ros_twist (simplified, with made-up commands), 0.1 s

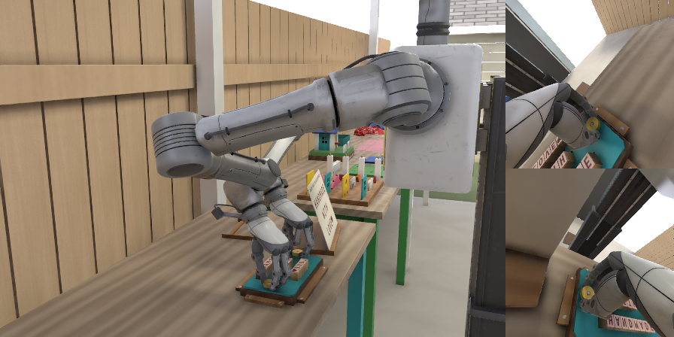R 380 -109 42, 0 0 -100, -95 30 0, 22, tips 15 31 134, 26 68 136, 7 69 135, -11 46 60. L 379 101 42, 0 0 -100, 93 -38 0, 21, tips 15 -32 134, 26 -69 136, 7 -68 135, -12 -47 60. Base. Camera -23 1091 543, 40 -89 -21, -91 -41 -1

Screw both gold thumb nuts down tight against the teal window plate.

right_twist: {linear: {x: 0.000, y: 0.000, z: 0.000}, angular: {x: 0.00, y: 0.00, z: 0.00}}
right_gripper: {position: 0.015}
right_thumb: {thumb_x: 0.005, thumb_y: -0.108, thumb_z: 0.030}
right_index: {index_x: 0.016, index_y: 0.055, index_z: 0.020}
right_middle: {middle_x: 0.007, middle_y: 0.054, middle_z: 0.029}
right_ring: {ring_x: 0.000, ring_y: 0.000, ring_z: 0.000}
left_twist: {linear: {x: 0.000, y: 0.000, z: 0.000}, angular: {x: 0.00, y: 0.00, z: 0.00}}
left_gripper: {position: 0.015}
left_thumb: {thumb_x: 0.000, thumb_y: 0.160, thumb_z: 0.050}
left_index: {index_x: 0.010, index_y: -0.075, index_z: 0.023}
left_middle: {middle_x: 0.003, middle_y: -0.064, middle_z: 0.029}
left_ring: {ring_x: 0.000, ring_y: 0.000, ring_z: 0.000}
cmd_vel: {linear: {x: 0.000, y: 0.000}, angular: {z: 0.00}}
